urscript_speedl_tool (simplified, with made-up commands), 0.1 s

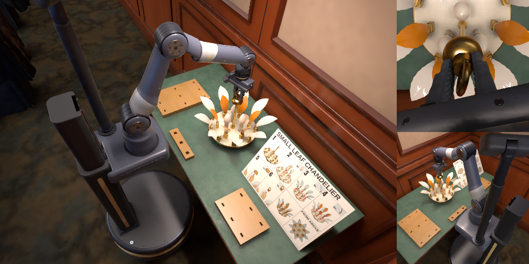R 198 837 898, 0 100 1, -69 0 73, 25. Base. Camera 1096, 1 78 63, 100 -1 0

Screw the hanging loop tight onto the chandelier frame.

speedl(in_tool([0.000, 0.000, 0.000, 0.01, -0.01, 0.13]), a=5)
rq_move(231)
set_base([0.000, 0.000, 0.00])
